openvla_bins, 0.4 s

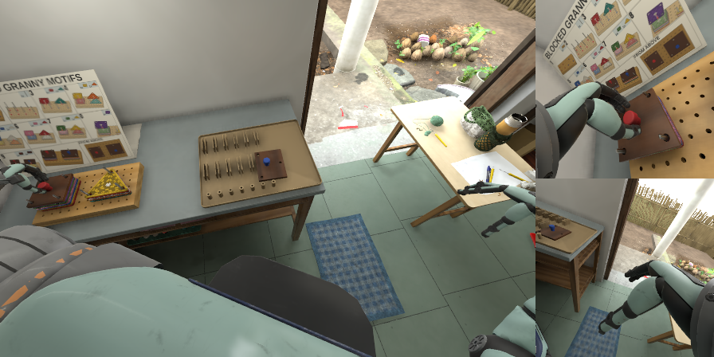R 462 73 458, -40 48 78, 0 -85 52, 81, tips 13 -10 103, 18 89 104, 3 90 105. L -675 18 614, 6 49 87, 47 75 -46, 35, tips 13 -15 105, 18 -63 105, 4 -63 105. Base. Head 20 54. Camera 617, -3 -52 -85

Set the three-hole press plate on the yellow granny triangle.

128 128 128 128 128 128 255 128 128 128 128 128 128 128 128 128 128 123 120 128 128 128 110 128 128 128 128 128 128 128 128 128 128 128 128 128 128
